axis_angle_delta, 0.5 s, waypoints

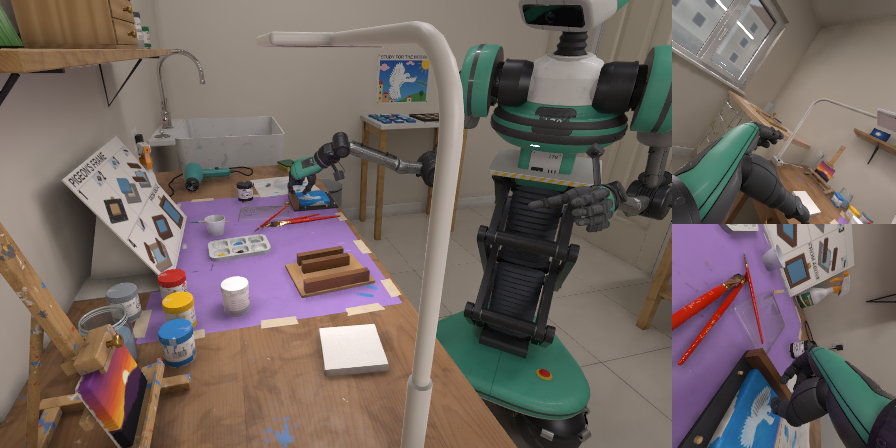R 259 -686 795, -32 -41 -85, 70 -71 8, 11, tips 16 28 124, 15 66 125, 7 42 69, -10 40 61, -21 39 56. L 474 45 963, 65 -75 -12, -74 -58 -35, 96, tips 15 12 123, 21 -106 124, 4 -106 125, -13 -107 122, -28 -104 102. Base. Camera 1264 32 1223, -79 -46 -41, -50 87 1

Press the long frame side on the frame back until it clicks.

right position: -0.3 0.1 -1.6; rotation: 0.92 0.39 -0.06 1.0; thumb: -0.1 0.0 0.0; index: 0.1 -0.2 0.1; middle: -0.1 0.1 0.3; ring: 0.0 0.0 0.4; little: 0.0 0.0 0.2
left position: 0.0 -0.1 -0.1; rotation: 0.77 0.63 0.06 0.1
base: 0.0 -0.1 0.0
